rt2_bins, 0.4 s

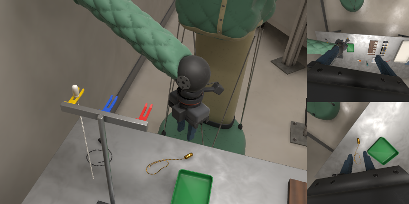R 701 135 124, 0 0 -100, 44 90 0, 31. L 586 262 548, 0 0 -100, 0 100 0, 110. Camera 1313 340 834, -65 -33 -68, -45 89 1

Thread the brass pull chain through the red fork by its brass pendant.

0 118 138 87 129 128 117 183 128 128 128 128 128 128 0
